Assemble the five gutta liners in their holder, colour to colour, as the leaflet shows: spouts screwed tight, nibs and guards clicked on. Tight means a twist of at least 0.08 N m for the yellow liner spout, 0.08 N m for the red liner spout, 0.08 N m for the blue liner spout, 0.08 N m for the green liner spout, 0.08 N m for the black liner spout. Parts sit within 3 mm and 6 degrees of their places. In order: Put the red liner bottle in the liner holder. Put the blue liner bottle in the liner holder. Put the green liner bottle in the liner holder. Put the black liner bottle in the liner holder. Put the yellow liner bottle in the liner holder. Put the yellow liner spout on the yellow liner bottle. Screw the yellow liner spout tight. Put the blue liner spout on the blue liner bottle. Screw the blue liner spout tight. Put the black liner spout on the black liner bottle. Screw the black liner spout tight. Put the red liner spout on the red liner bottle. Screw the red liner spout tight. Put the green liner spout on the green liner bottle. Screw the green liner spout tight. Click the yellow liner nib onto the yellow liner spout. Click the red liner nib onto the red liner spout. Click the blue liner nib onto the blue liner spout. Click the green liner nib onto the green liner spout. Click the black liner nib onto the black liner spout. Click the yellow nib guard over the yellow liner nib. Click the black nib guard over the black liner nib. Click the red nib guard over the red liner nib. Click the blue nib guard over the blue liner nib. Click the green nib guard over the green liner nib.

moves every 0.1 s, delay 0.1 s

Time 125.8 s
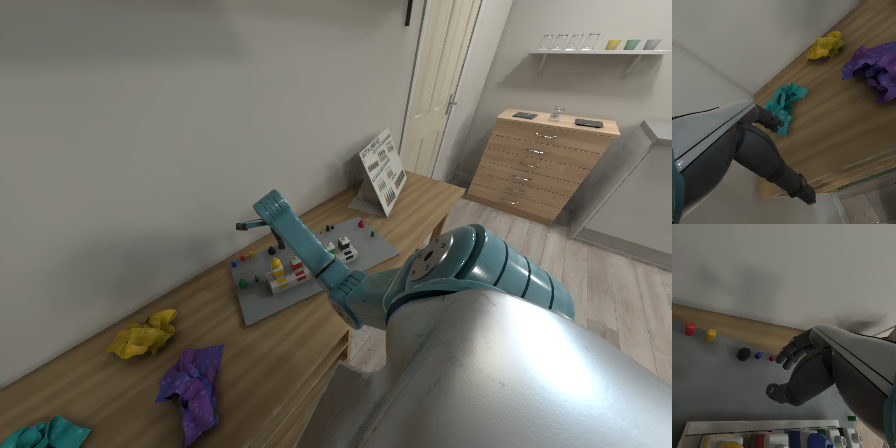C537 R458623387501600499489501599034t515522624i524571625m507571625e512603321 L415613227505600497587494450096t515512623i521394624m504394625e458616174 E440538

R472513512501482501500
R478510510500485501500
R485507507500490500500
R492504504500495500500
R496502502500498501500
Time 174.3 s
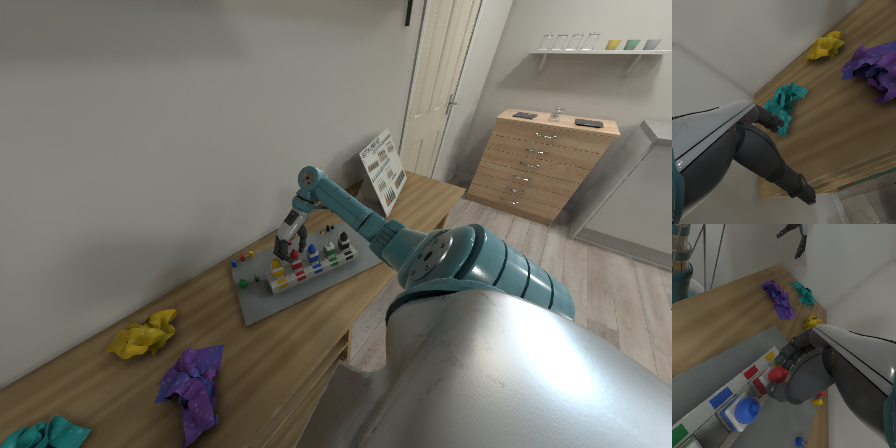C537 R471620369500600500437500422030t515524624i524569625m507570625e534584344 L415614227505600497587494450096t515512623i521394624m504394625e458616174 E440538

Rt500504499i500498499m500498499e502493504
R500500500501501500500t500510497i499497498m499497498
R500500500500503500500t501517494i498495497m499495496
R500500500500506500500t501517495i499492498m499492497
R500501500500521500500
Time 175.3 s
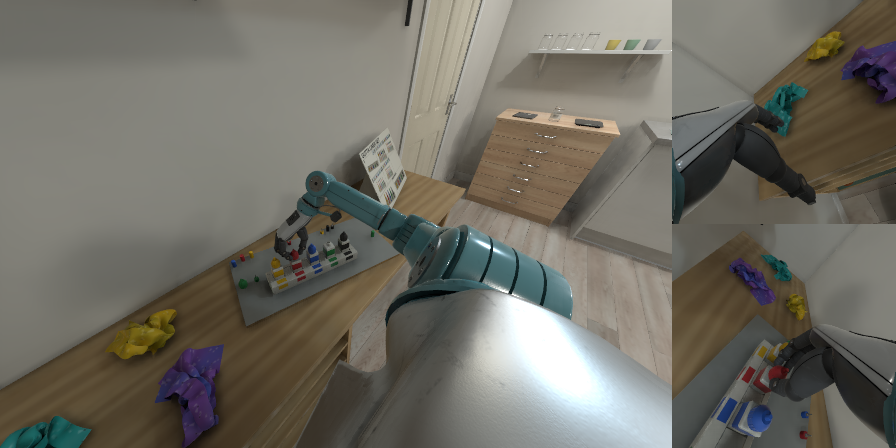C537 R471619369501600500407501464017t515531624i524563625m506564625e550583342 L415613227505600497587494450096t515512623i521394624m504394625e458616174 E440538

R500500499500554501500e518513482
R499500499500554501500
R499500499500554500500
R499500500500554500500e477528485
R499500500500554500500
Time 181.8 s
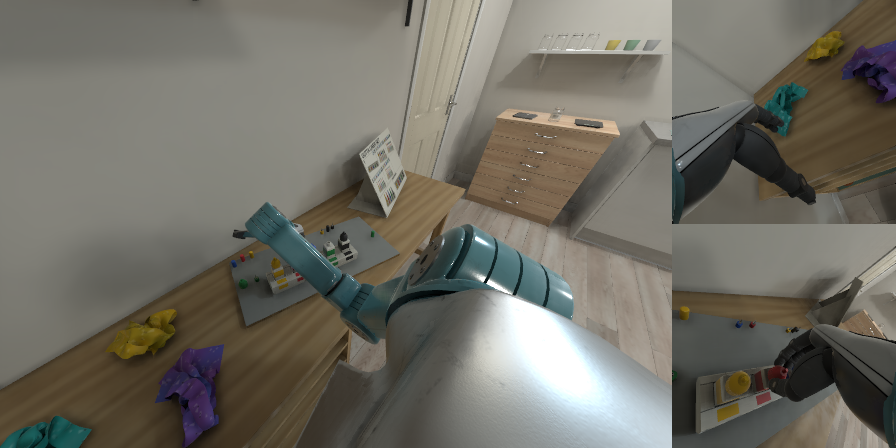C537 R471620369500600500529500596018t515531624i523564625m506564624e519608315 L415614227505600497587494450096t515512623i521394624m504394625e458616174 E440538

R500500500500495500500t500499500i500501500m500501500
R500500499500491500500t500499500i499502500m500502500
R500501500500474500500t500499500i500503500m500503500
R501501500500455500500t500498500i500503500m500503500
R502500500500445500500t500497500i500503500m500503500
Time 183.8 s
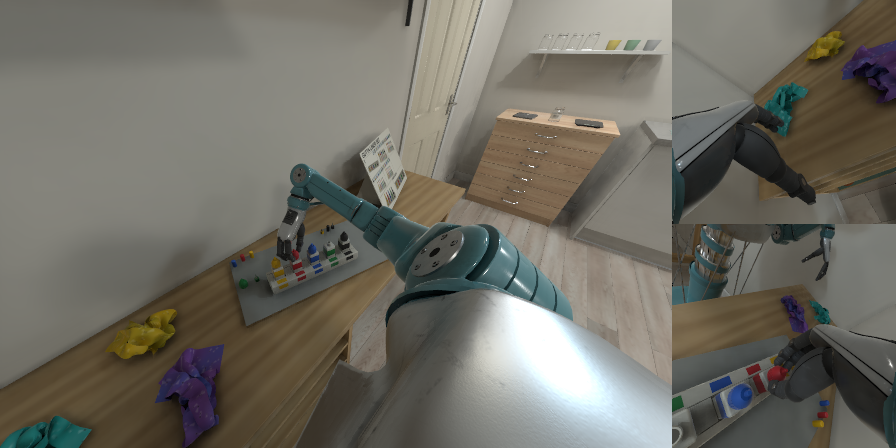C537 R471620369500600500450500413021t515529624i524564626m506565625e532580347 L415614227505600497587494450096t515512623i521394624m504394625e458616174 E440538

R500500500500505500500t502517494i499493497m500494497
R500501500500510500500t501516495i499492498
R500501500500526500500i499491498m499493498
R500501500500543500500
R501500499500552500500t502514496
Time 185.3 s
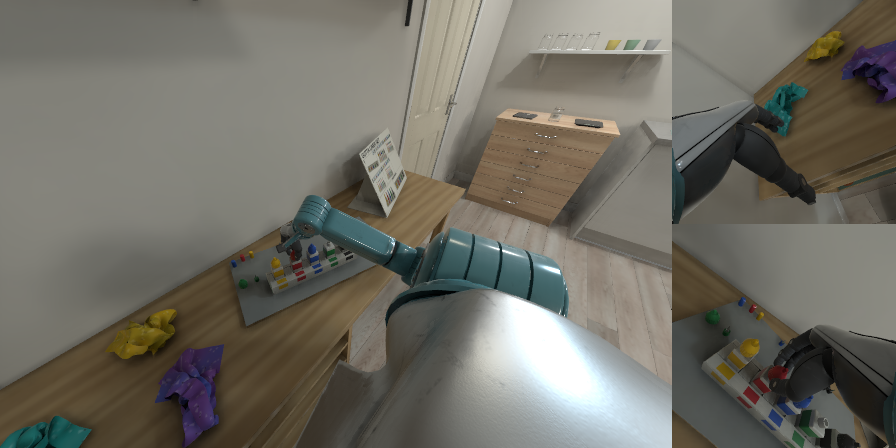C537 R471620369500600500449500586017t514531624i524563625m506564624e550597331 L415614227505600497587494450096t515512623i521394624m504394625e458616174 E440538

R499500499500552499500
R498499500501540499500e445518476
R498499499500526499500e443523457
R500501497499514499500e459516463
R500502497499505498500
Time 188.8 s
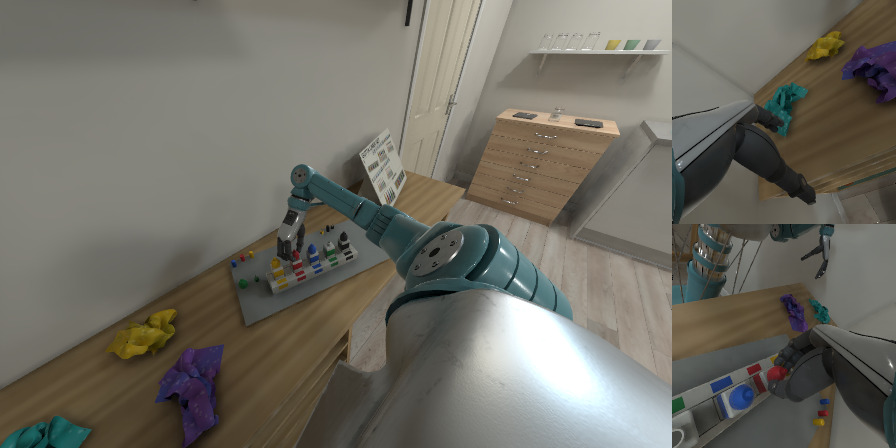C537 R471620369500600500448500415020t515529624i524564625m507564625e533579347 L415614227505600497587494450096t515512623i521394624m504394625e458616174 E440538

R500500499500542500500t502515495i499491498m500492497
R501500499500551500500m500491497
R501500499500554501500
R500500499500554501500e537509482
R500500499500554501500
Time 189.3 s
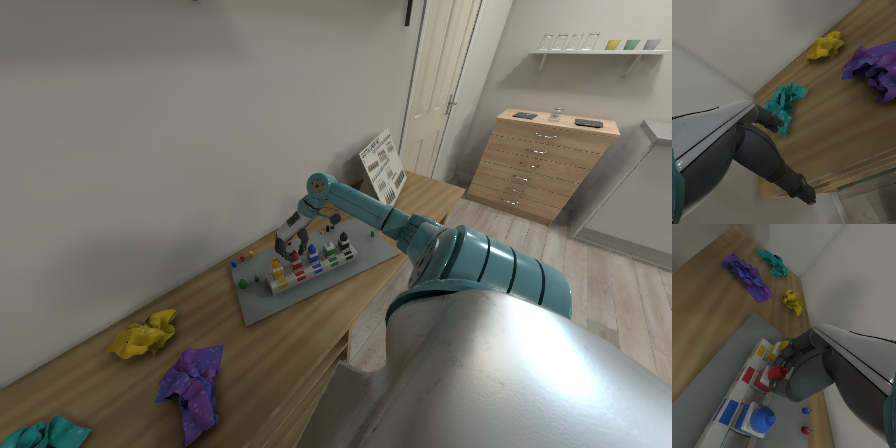C537 R471620369501600501405501470018t515531623i524563625m506563625e552582342 L415614227505600497587494450096t515512623i521394624m504394625e458616174 E440538

R500501499500554500500e513518481
R500501499500554500500
R499501500500554500500
R499501500501554500500e474529483
R499500500501555500500
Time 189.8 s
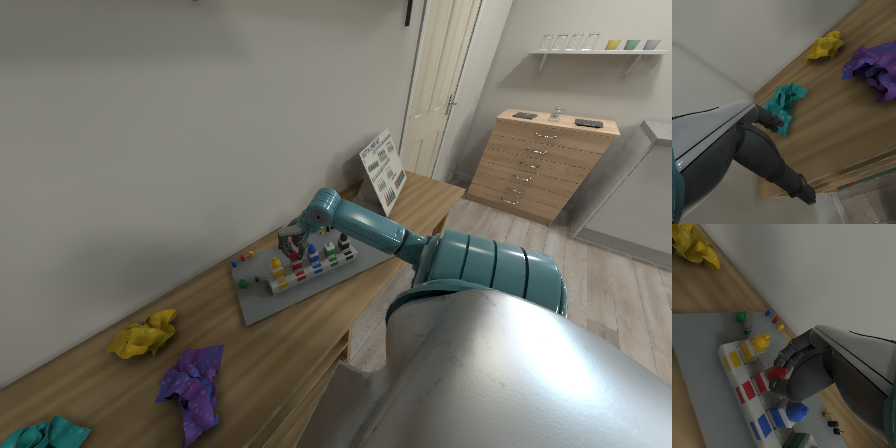C537 R471620369500600499420501561018t515530624i524563625m506563625e557591334 L415614227505600497587494450096t515512623i521394624m504394625e458616174 E440538

R499500499500555500500
R499500500500554499500
R499500500500552499500
R499500499500539499500e453511486
R497498500501525500500e450519466
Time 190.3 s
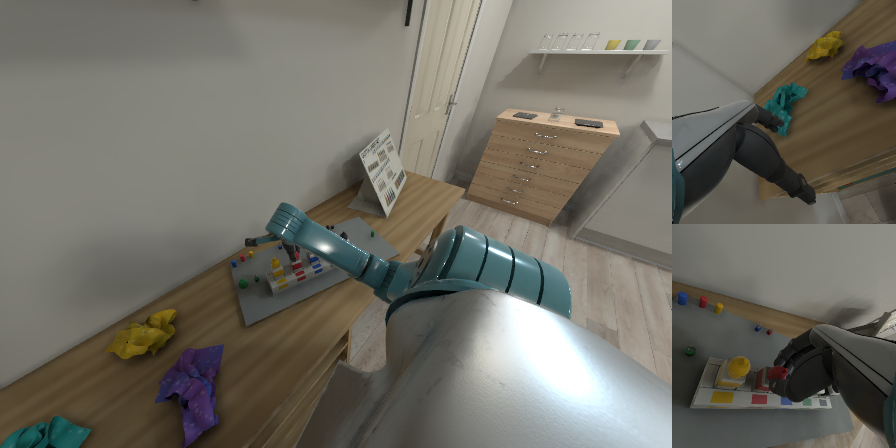C537 R471620369499600499504501600017t515530623i524563625m506563625e534603326 L415614227505600497587494450096t515512623i521394624m504394625e458616174 E440538

R499500499500514499500e453520457
R501502497
R501501498500502498500
hold
hold
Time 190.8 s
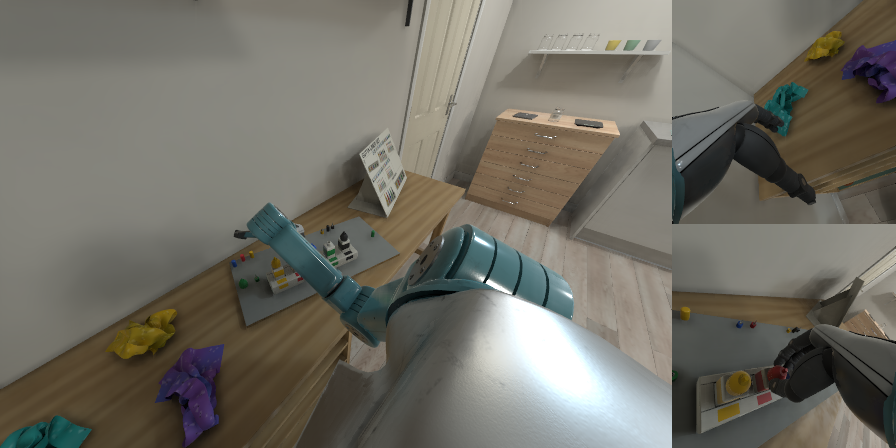C537 R471620369500600500529500596018t515530623i524563625m506563625e519609314 L415614227505600497587494450096t515512623i521394624m504394625e458616174 E440538

hold
hold
Rt501516496
hold
R499500499
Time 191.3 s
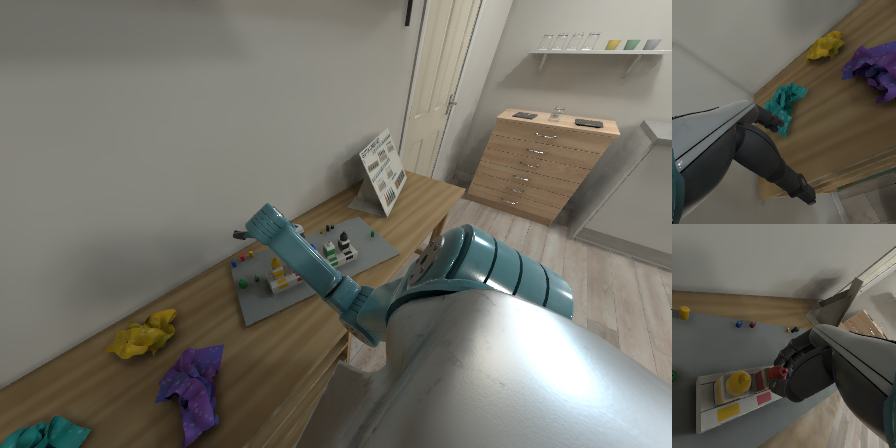C537 R471620369500600500529500596018t515530624i524563625m506563625e519609314 L415614227505600497587494450096t515512623i521394624m504394625e458616174 E440538

hold
hold
hold
R500501500500499500500t501508498i499496499m500496499
R500501500500497500500t501500500i500499500m500499500
R500500500499495500500t500499500i500501500m500501500
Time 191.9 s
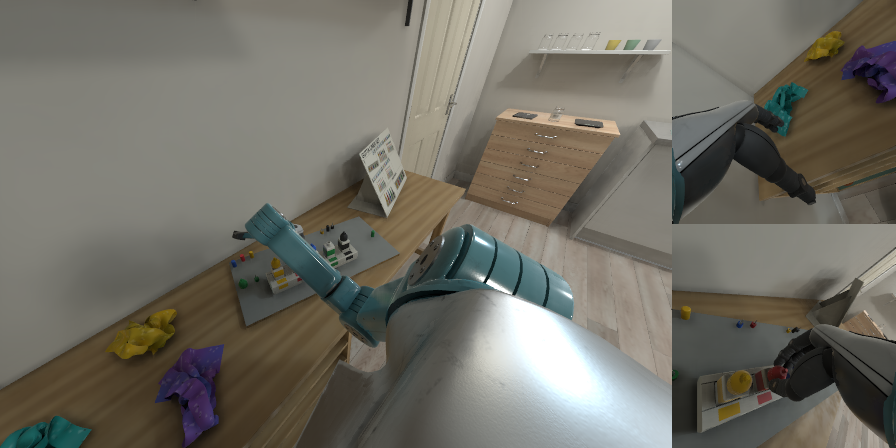C537 R470620369500600500528500596018t514530624i524563625m506563625e518609314 L415614227505600497587494450096t515512623i521394624m504394625e458616174 E440538

R500500500499491500500t500499500i500502500m500502500
R501501500500474500500t500498500i500503500m500503500
R501501500500455500500t500498500i500503500m500503500
R502500500500445500500t500495500i500505500m500505500
R501499501500443500500t500496500i500503500m500503500
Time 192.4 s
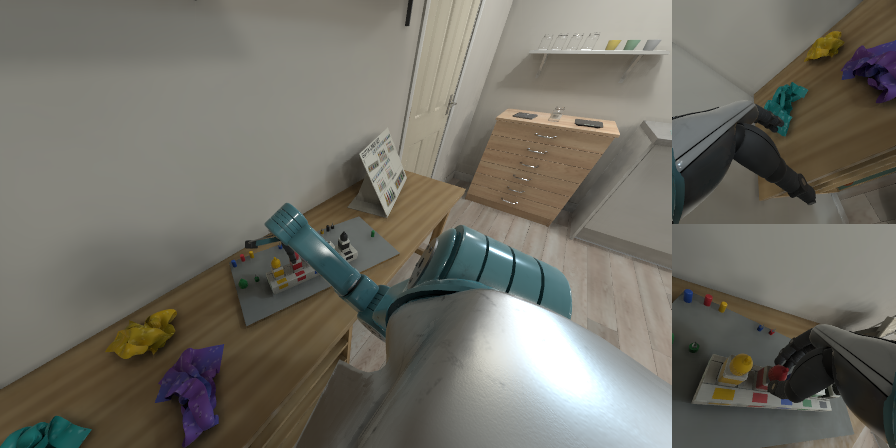C537 R471620368501600500481501598025t515527624i524567625m506567625e528610315 L415614227505600497587494450096t515512623i521394624m504394625e458616174 E440538

R500499501500443501500
R501500501499444501500
R501500501499444501500
R501499501500443501500e514476527
R500499501500443501500
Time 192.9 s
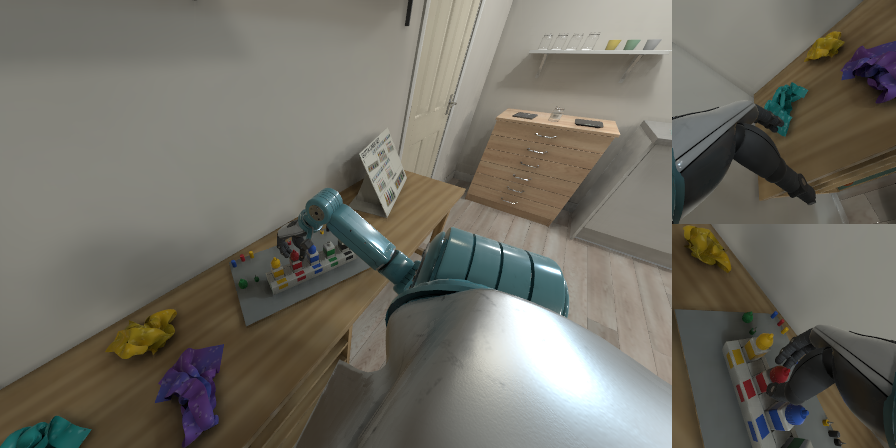C537 R471621368502600500407501536031t515524624i524570625m506569625e548602325 L415614227505600497587494450096t515512623i521394624m504394625e458616174 E440538

R500499502499443501500
R500499502499444500500e478475529
R500499502499444500500
R499499501500443501500
R499498501500447501500t501504500i500497500m500497500e464469524
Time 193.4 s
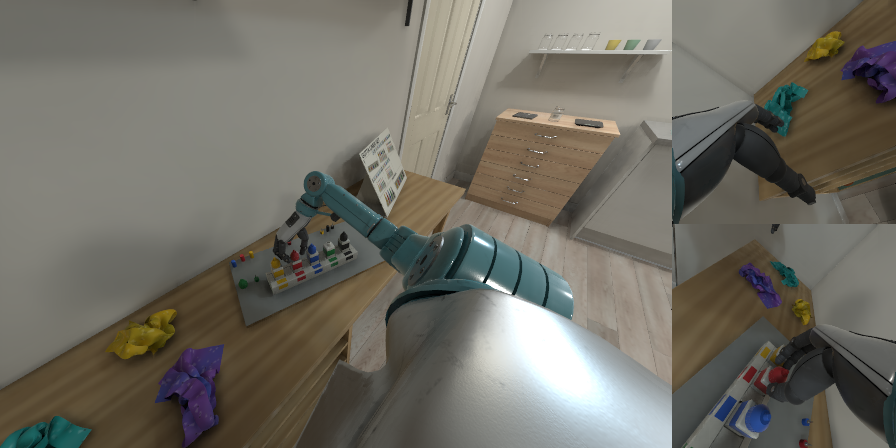C537 R471620369501600500420501440031t515524624i524570625m506569625e541589340 L415614227505600497587494450096t515512623i521394624m504394625e458616174 E440538

R500499501500467500500t501509500i500491500m500492500
Rt501503500i500498500m500499500
Rt501508498i499496499m500497499
R500500500500502500500t500503499i499497499m500498499
R499500500500504500500t500509498i499493499m500494499
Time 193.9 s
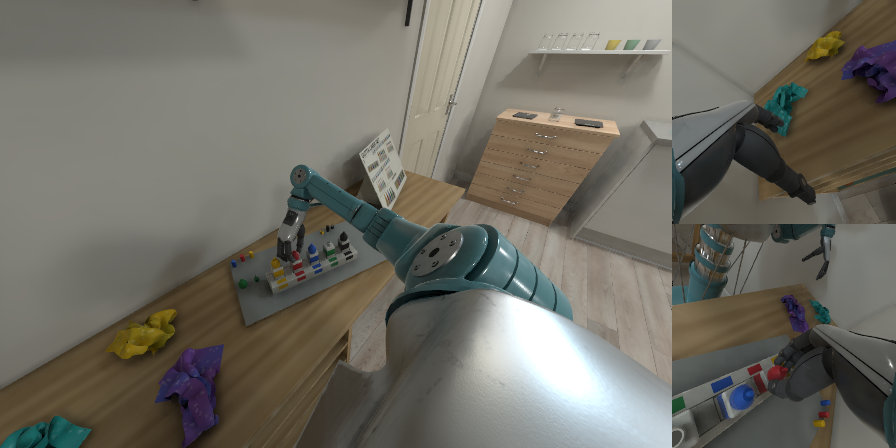C537 R471620369500600500450500414021t516530624i524566625m506566625e531581346 L415614227505600497587494450096t515512623i521394624m504394625e458616174 E440538

R500500500500509500500t501514496i499489497m500491497
R501501499500526500500t502518495
R501501499500543500500m499492497
R501500500500552500500
R500500499500554500500
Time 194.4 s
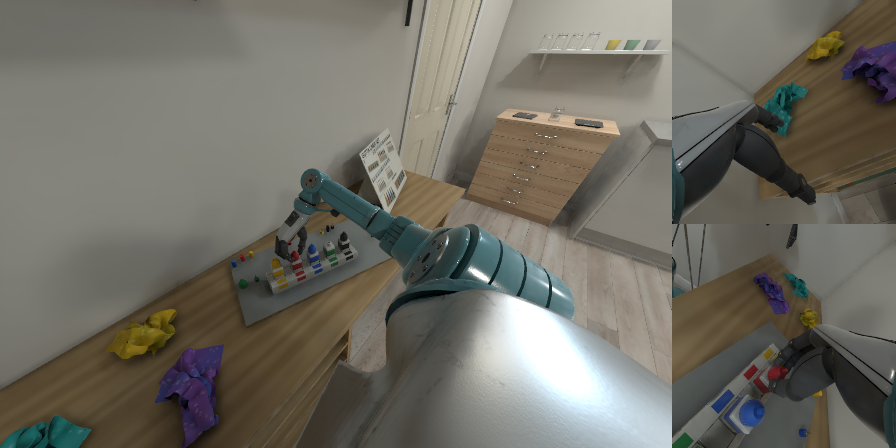C537 R471620369501600500417501444018t515530624i524563625m506563625e541584344 L415614227505600497587494450096t515512623i521394624m504394625e458616174 E440538

R500500499500554500500
R500501499500554501500
R500501499501554501500e513519478
R500501499501553500500
R499501500500554500500
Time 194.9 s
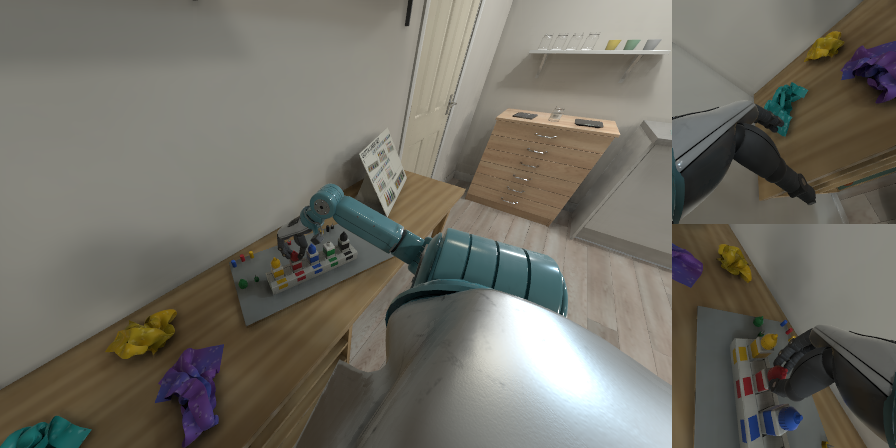C537 R471620369501600500404501527018t515530624i524563625m506563625e556591334 L415614227505600497587494450096t515512623i521394624m504394625e458616174 E440538

R499501500500554500500e473527481
R499501499500554500500
R499500499500554500500
R499500499500555499500
R499501499500552499500
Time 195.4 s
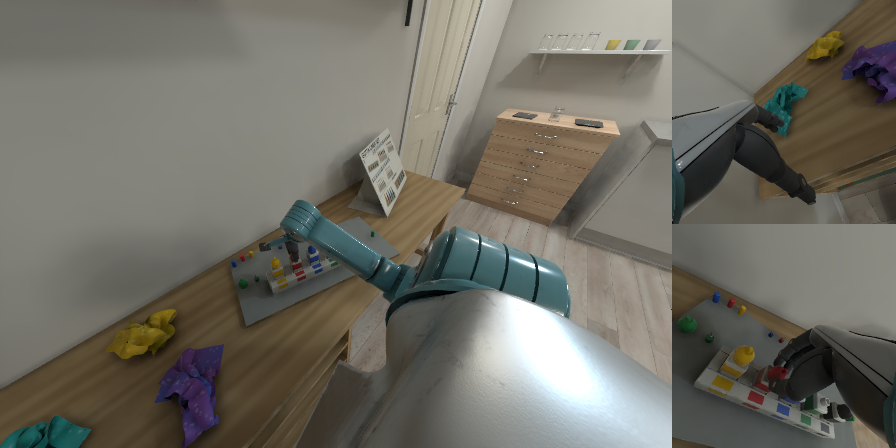C537 R471620369499600499476501597018t515530624i524563625m506563625e542603325 L415613227505600497587494450096t515512623i521394624m504394625e458616174 E440538

R498500499501540499500
R499500499501527499500e458509477
R500500499500514499500e468509476
hold
hold
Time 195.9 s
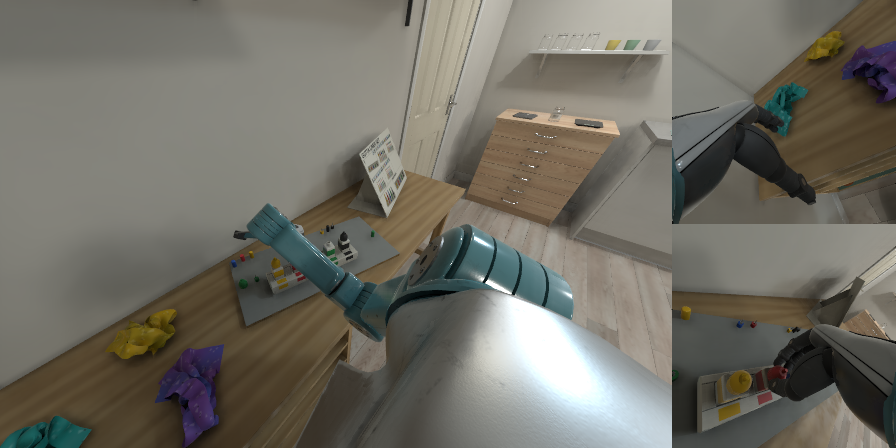C537 R471620369499600500529500596018t515530624i524563625m506563625e521608316 L415614228505600497587494450096t515512623i521394624m504394625e458616174 E440538

hold
hold
R499500500500499499500t501509498i499495499m500496499
R500500500500498500500t499500500i500499500m500499500
R500500500500495500500t500499500i500501500m500501500
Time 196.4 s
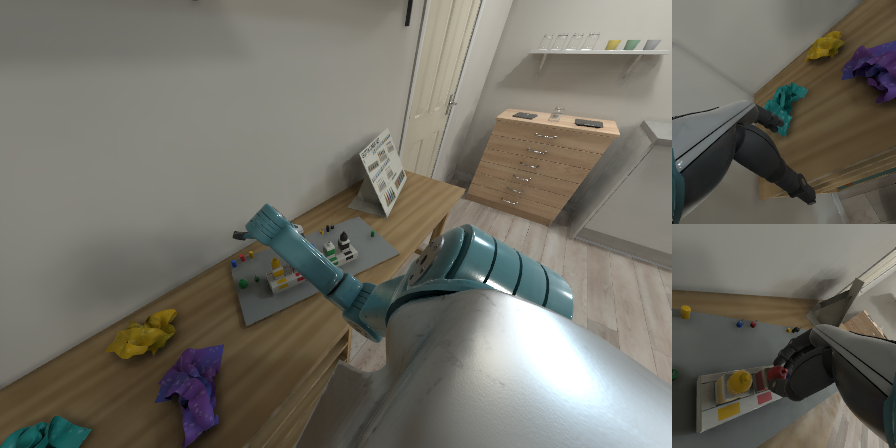C537 R471620369500600500528500596018t515530624i524563625m506563625e520608316 L415614227505600497587494450096t515512623i521394624m504394625e458616174 E440538

R500501499499490500500t500499500i500502500m500502500
R500501500499473500500t500499500i500503500m500503500
R501501500500456500500t500498500i500503500m500503500
R502500500500446500500t500496500i500504500m500504500
R501499500500443500500
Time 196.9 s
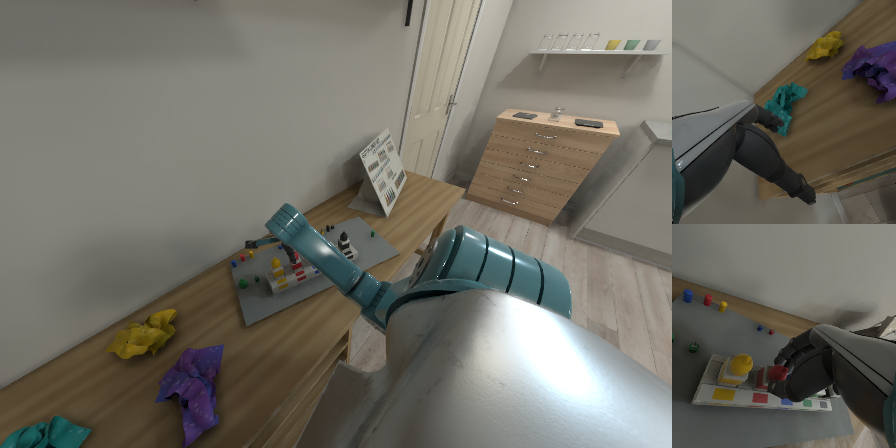C537 R471621368501600500482500598024t515527625i525567625m506567625e530609317 L415614227505600497587494450096t515512623i521394624m504394625e458616174 E440538

R500499501500443501500i499502500
R501500501500443501500m501501500
R501500501499443501500
R501499501499443501500
R500499502499444501500e501474528
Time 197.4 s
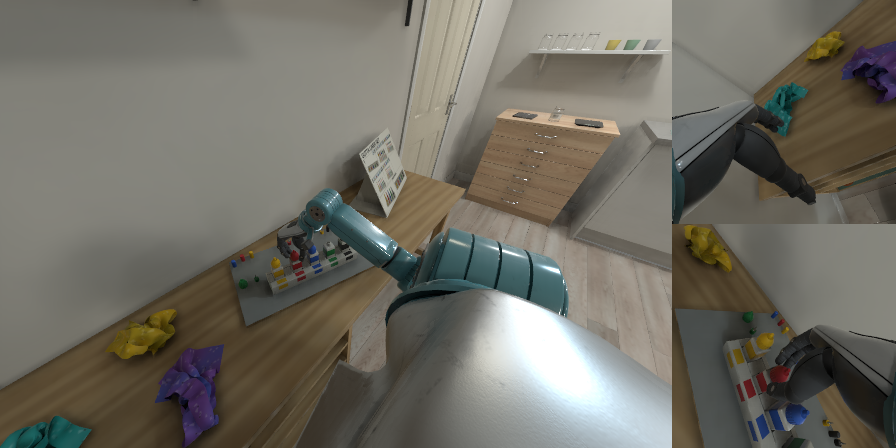C537 R471621368501600500407501536030t515524625i524569625m507569625e550600327 L415614227505600497587494450096t515512623i521394624m504394625e458616174 E440538

R500499502500444501500
R499499501500443501500
R500499501500443500500e465478525
R500499501499444500500
R499499501499447500500t500504500i500497500m500497500
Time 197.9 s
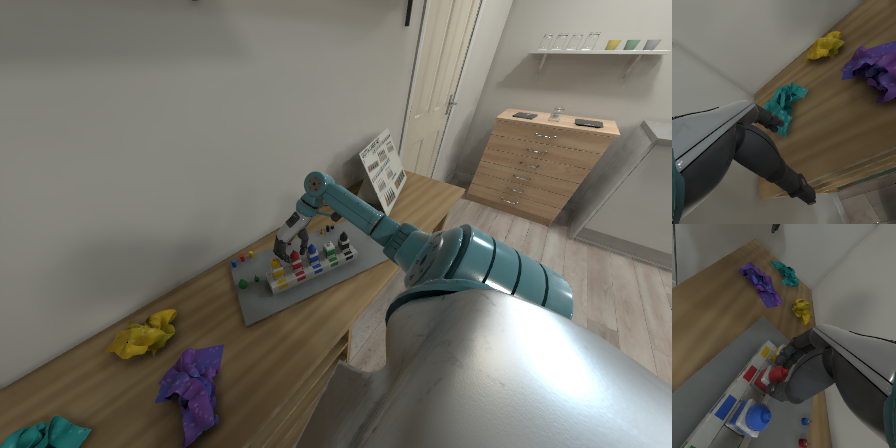C537 R471621369500600501420501440030t515524625i524569625m507569625e543587341 L415614227505600497587494450096t515512623i521394624m504394625e458616174 E440538

R499499501500466500500t500506500i500495500m500495500e474482513
Ri500495500
Rt500504500i500495500m500495500e504495503
R501500500500502500500t501505498i500498499m500498499
R500500500500505500500t501513496i499495498m499495498
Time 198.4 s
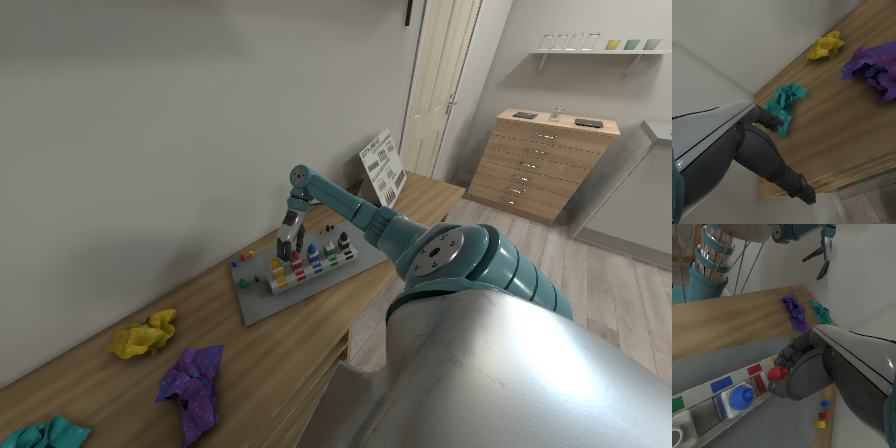C537 R471620369500600500450500413021t515528625i524564626m507565626e532580347 L415613227505600497587494450096t515512623i521394624m504394625e458616174 E440538

R500501500500510500500t502519494i499493498m499493497
R500501500500526500500i499492498m499492497
R501501500500542500500
R501500500500551500500t502517494i499490497m500490496
R501500499500554500500
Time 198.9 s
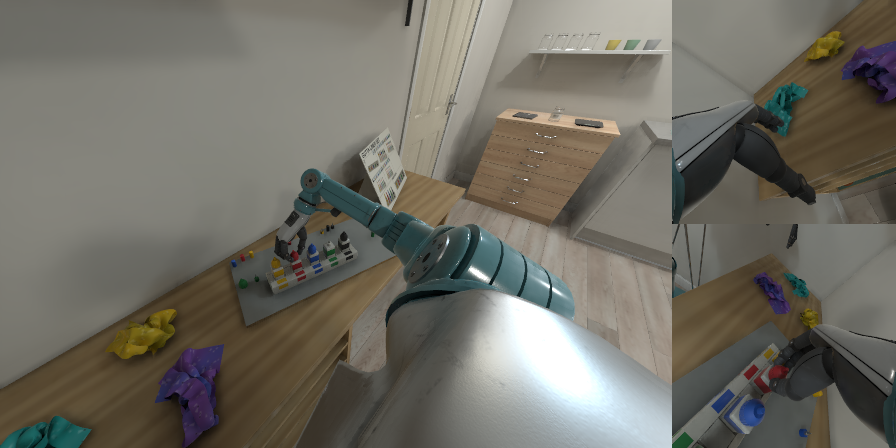C537 R471620369501600500417501444017t515532624i524564625m506564625e542582345 L415613227505600497587494450096t515512623i521394624m504394625e458616174 E440538

R500500499500554501500
R500500499501554501500
R500500499501554500500e514516481
R499500499500554500500
R499501500500554501500
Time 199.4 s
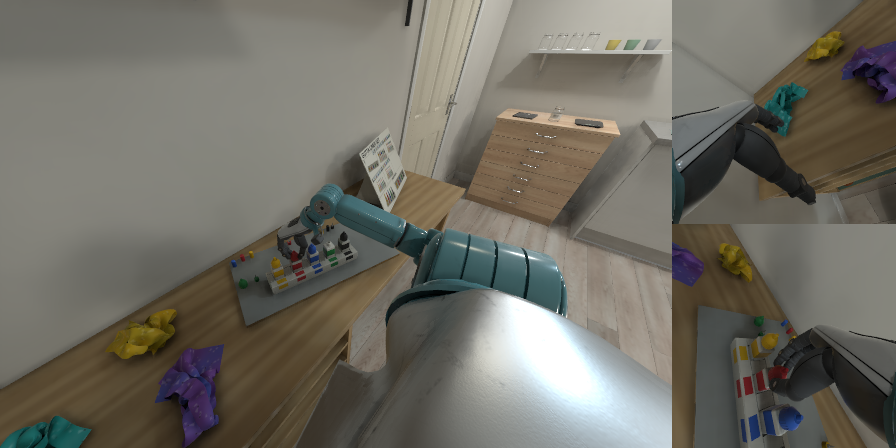C537 R471621368501600500407501536017t514531624i525563625m506564625e559587336 L415614227505600497587494450096t515512623i521394624m504394625e458616174 E440538

R499500500501554500500
R500500500500554500500
R499500500500555500500
R499500500500555499500t506517495i498493498m499491497e443523483
R499500499500552498500
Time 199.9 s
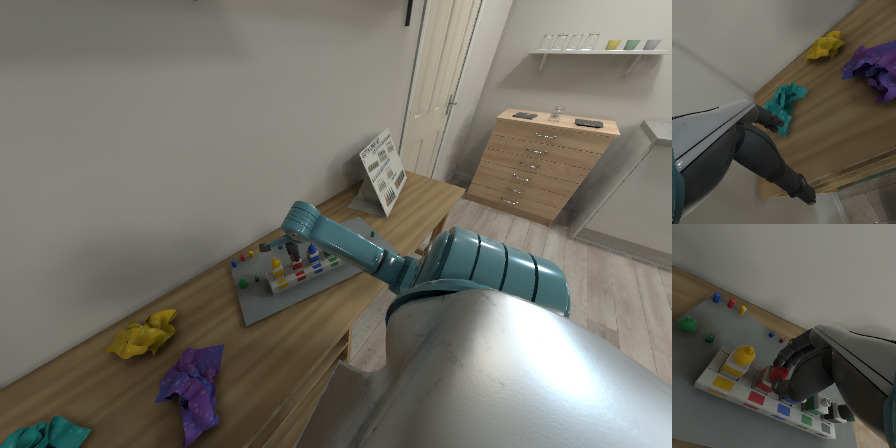C537 R471621369499600500476500597017t510531623i525562625m507565625e545600328 L415614227505600497587494450096t515512623i521394624m504394625e458616174 E440538

R500500498500539499500t511516495i498495498
R498498500501524500500t513515496e459513476
R500500500500514499500t511513497i498497499e453519457
R501501499499508498500t511513497i499498500e465513465
Rt505512497
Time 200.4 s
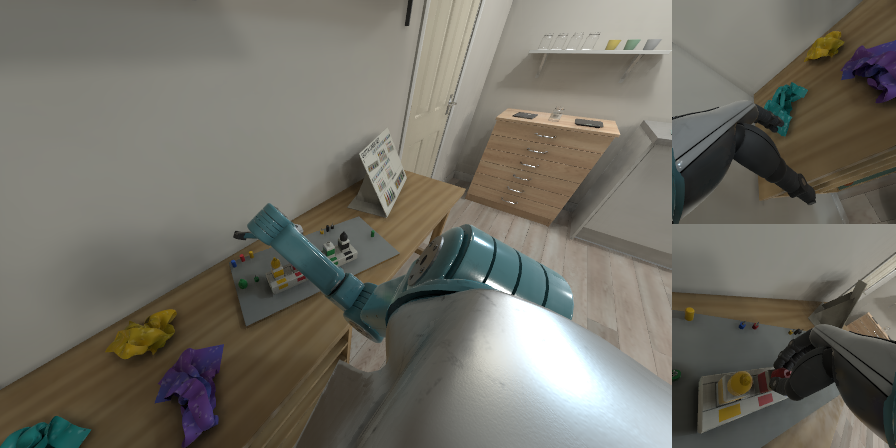C537 R470620369499600500527501596015t516533624i523559624m506567626e521608316 L415614227505600497587494450096t515512623i521394624m504394625e458616174 E440538

R502501499t500510497i500497499m500489496
R501501499t497507498i500498499m500492497
Rt496505499i500499500
Rt497503499i500501500m500495498
R500502499t500501499i500500501m500498499
Rt501500500i500501500m500501500e497502494
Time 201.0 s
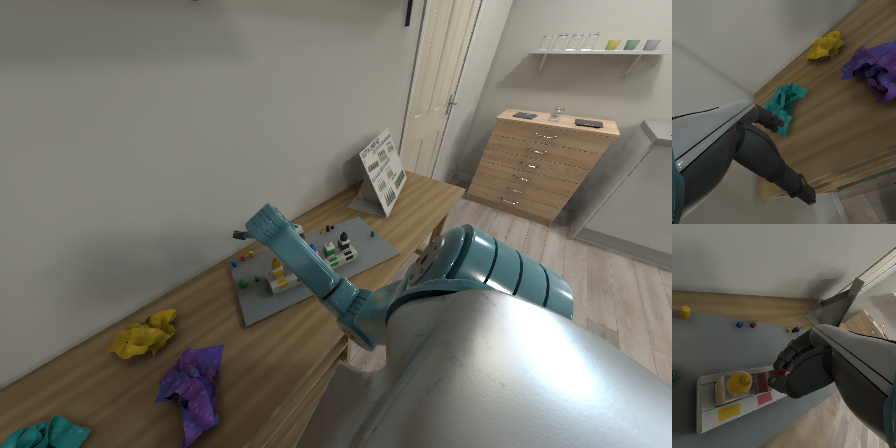C537 R471620369500600500529500596013t519534624i523558624m506566625e517609312 L415614227505600497587494450096t515512623i521394624m504394625e458616174 E440538

Rt501500500i500501500m500501500
R500502499t500499500i500502499m500502500
Rt500498500i500503500m500502500
Rt499493500i500507500m500505500
Rt497491500i500509501
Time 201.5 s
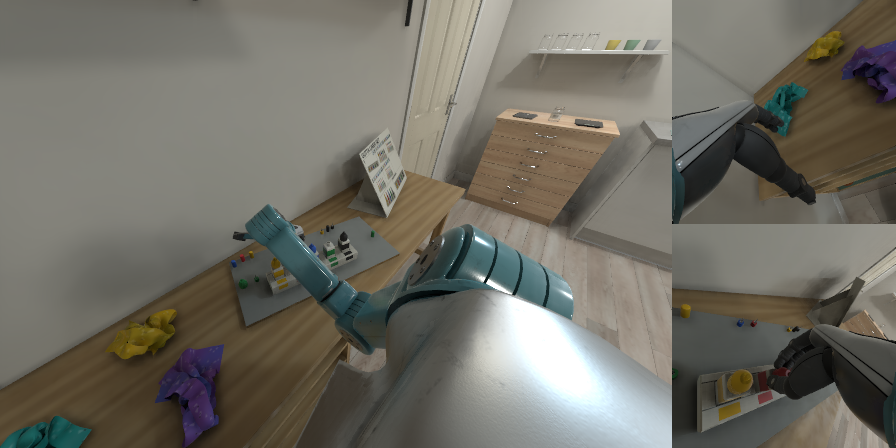C537 R471621368500600500528500596017t520532624i523561624m507569626e516610311 L415614227505600497587494450096t515512623i521394624m504394625e458616174 E440538

Rt497493501i500510502m500502500
Rt497496500i500505501m500499499
Ri500501501m500498500
Rt498499500m500498500
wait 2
R500495500
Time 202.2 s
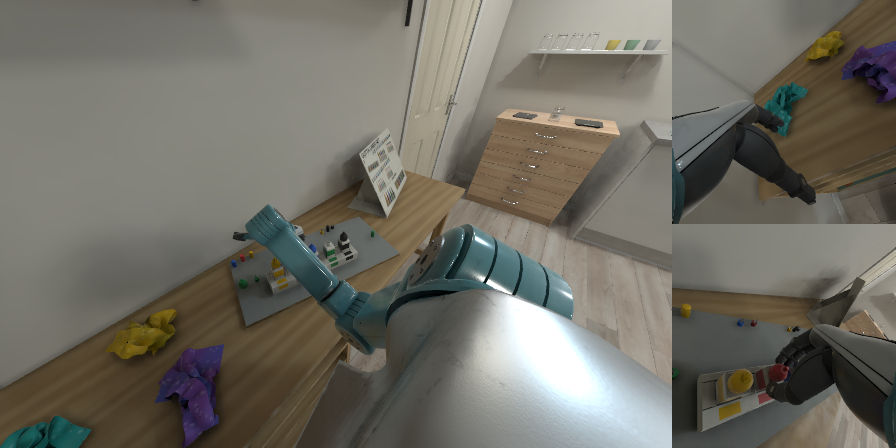C537 R471621368500600499528500596031t515524624i523570626m506570625e516610311 L415614227505600497587494450096t515512623i521394624m504394625e458616174 E440538

R499488500i501501500
R495480499500497500500t500499500m500501500
R488474497500491500500e483494502
R479477494500486500500e480495498
R471486492500483500500m500501500
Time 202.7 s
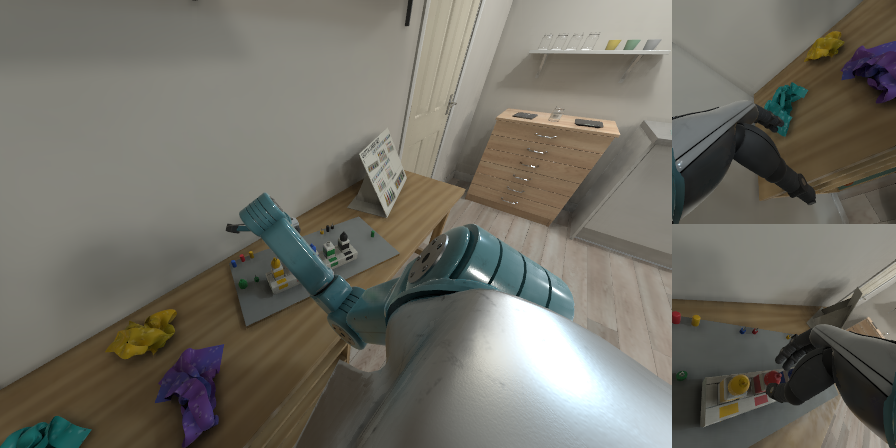C537 R467612368500600500520500598033t515523624i524571626m507571625e512608312 L415614227505600497587494450096t515512623i521394624m504394625e458616174 E440538

R467496491500482500500
R465502491500482500500
R465505490500482500500
R465506490500481501500
R465506491500481501500
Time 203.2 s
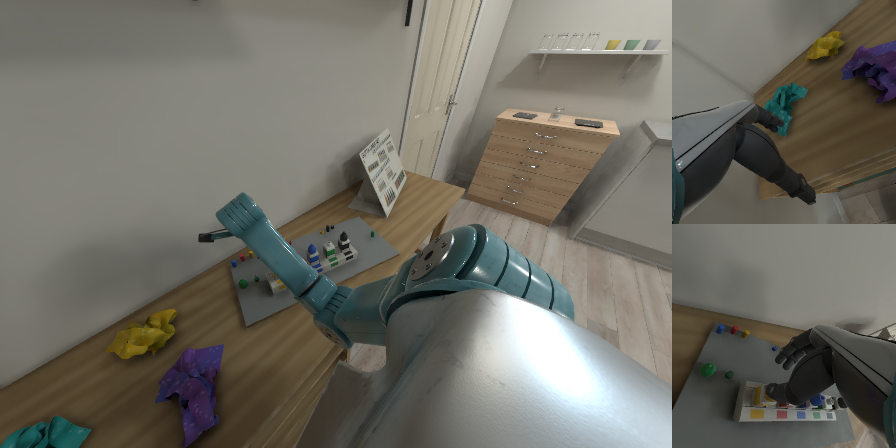C537 R450612363501600500488500599033t515523624i524571626m507571625e505606312 L415614227505600497587494450096t515512623i521394624m504394625e458616174 E440538

R466507491500481501500e497495508
R468513491500482500500e502496510
R472519493500482500500e504499506
R478526494500483501500
R486531496500485501500
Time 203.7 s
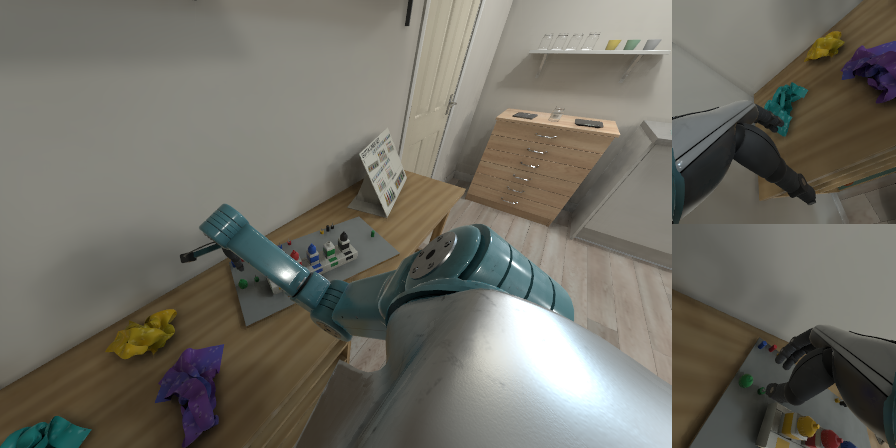C537 R433618358501600500456500590033t515523624i524571626m507571625e504604314 L415614227505600497587494450096t515512623i521394624m504394625e458616174 E440538

R493529498500489501500
R498522500
R500513500
R500506500
R500502500
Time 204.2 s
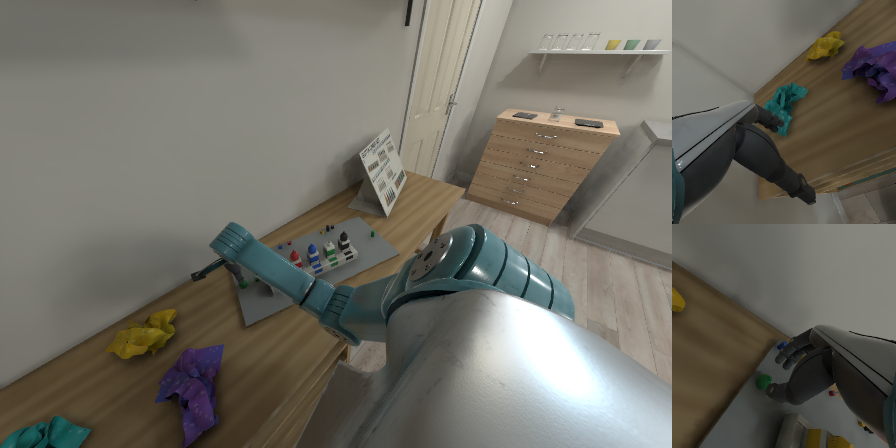C537 R431629357500600500445500584033t515523624i524571626m507571625e508606313 L415613227505600497587494450096t515512623i521394624m504394625e458616174 E440538

hold
hold
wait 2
R501508500
R501515500
R501520499
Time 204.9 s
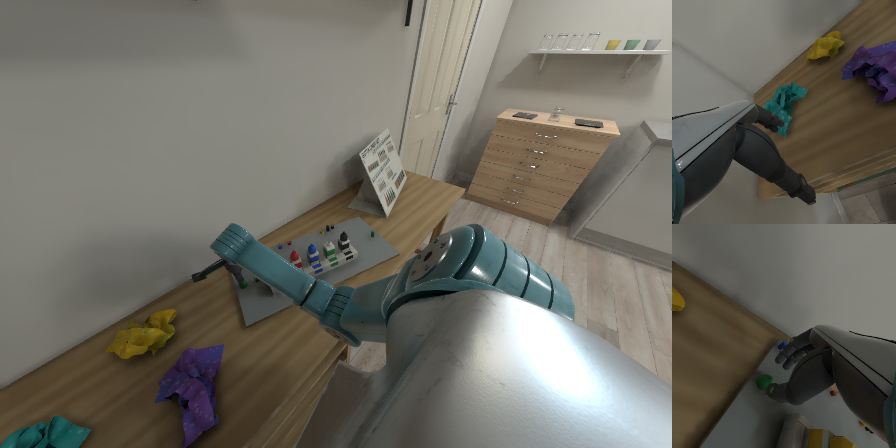C537 R431631358500600500445500584033t515523624i524571626m507571625e508606312 L415614227505600497587494450096t515512623i521394624m504394625e458616174 E440538

R500520499t500502500i500496500m500497500
R500517500t500505500i500493500m500495500
R500511501m500495500
R500506500t500504500i500495500m500494500
R500503500t500504500m500495500
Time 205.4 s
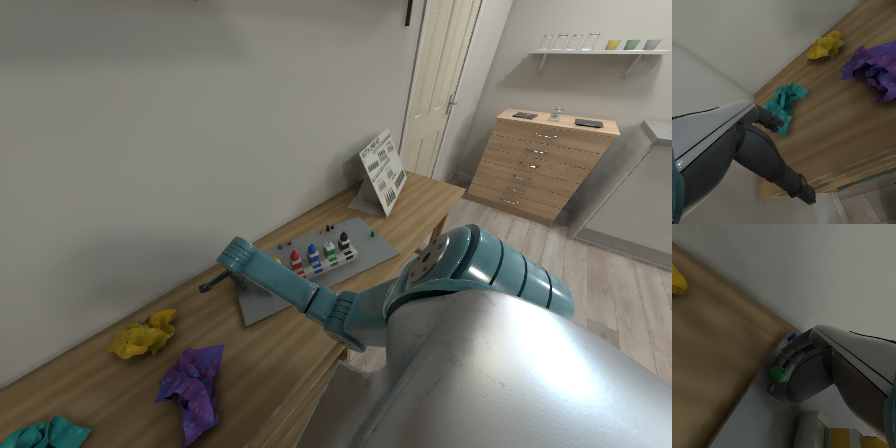C537 R431639357500600500445500584027t515525624i524566626m507568626e510608310 L415614227505600497587494450096t515512623i521394624m504394625e458616174 E440538

hold
Rt500505499i499496499m500498499
Rt501512497i498493498m500495497
Rt501514495i498492497m499493496
Rt500508497i499496498m500496498
Rt500507498
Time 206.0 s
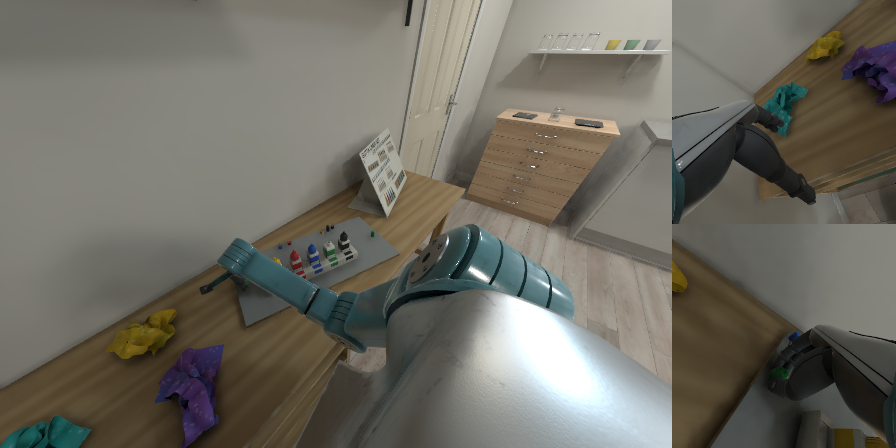C537 R431640357500600500445500584018t515529624i524561626m507564625e510608310 L415614227505600497587494450096t515512623i521394624m504394625e458616174 E440538

R500499500t500509498i500496499m500496499
R500492500t501510498i500495499
R500483500t501511497m499495498
R500471500t501511497i499494499m500493498
R500462500500499500500
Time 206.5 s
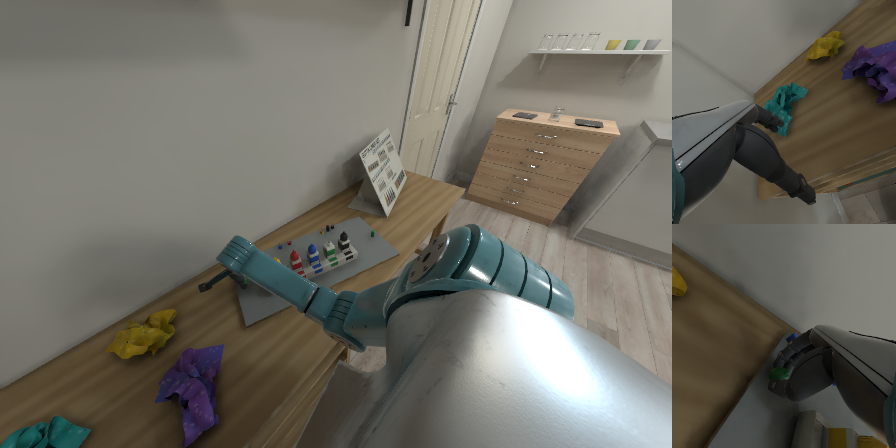C537 R431637357500600500445500584018t515530624i524561625m506564625e510608311 L415614227505600497587494450096t515512623i521394624m504394625e458616174 E440538

R500459500500493500500
R502461501499486499500t500509498m500494498
R507465503499482499500t500508498i499496498m499495498
R513468506500481500500
R522475509500481500500t500506499i499497499m500496499
